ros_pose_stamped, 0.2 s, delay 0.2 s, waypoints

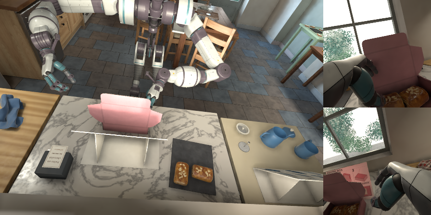R 675 -414 272, 18 72 -67, 97 -25 0, 40, tips 22 27 153, 30 88 155, 6 88 154. L 684 -10 153, 51 -39 -76, -84 -4 -54, 76, tips 21 -10 153, 29 -106 154, 6 -106 154. Base. Camera 1331 -30 917, -65 13 -75, 0 99 17
right_pose: {position: {x: 0.6749, y: -0.4145, z: 0.2724}, orientation: {x: -0.722, y: -0.562, z: -0.318, w: 0.249}}
right_gripper: {position: 0.0405}
right_thumb: {thumb_x: 0.0215, thumb_y: 0.0273, thumb_z: 0.1530}
right_index: {index_x: 0.0297, index_y: 0.0879, index_z: 0.1546}
right_middle: {middle_x: 0.0058, middle_y: 0.0885, middle_z: 0.1543}
left_pose: {position: {x: 0.6844, y: -0.0097, z: 0.1525}, orientation: {x: -0.637, y: 0.690, z: -0.338, w: 0.059}}
left_gripper: {position: 0.0764}
left_thumb: {thumb_x: 0.0210, thumb_y: -0.0095, thumb_z: 0.1532}
left_index: {index_x: 0.0295, index_y: -0.1063, index_z: 0.1545}
left_middle: {middle_x: 0.0057, middle_y: -0.1065, middle_z: 0.1545}
base: {forward: 0.0000, left: 0.0000, turn_left: 0.000}

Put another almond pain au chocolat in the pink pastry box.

right_pose: {position: {x: 0.6748, y: -0.4144, z: 0.2716}, orientation: {x: -0.723, y: -0.562, z: -0.317, w: 0.247}}
right_gripper: {position: 0.0403}
right_thumb: {thumb_x: 0.0216, thumb_y: 0.0273, thumb_z: 0.1530}
right_index: {index_x: 0.0296, index_y: 0.0881, index_z: 0.1547}
right_middle: {middle_x: 0.0055, middle_y: 0.0887, middle_z: 0.1544}
left_pose: {position: {x: 0.6674, y: 0.0760, z: 0.1789}, orientation: {x: -0.640, y: 0.708, z: -0.296, w: 0.037}}
left_gripper: {position: 0.0858}
left_thumb: {thumb_x: 0.0210, thumb_y: -0.0047, thumb_z: 0.1532}
left_index: {index_x: 0.0295, index_y: -0.1109, index_z: 0.1545}
left_middle: {middle_x: 0.0057, middle_y: -0.1113, middle_z: 0.1545}
base: {forward: 0.0007, left: -0.0002, turn_left: 0.000}
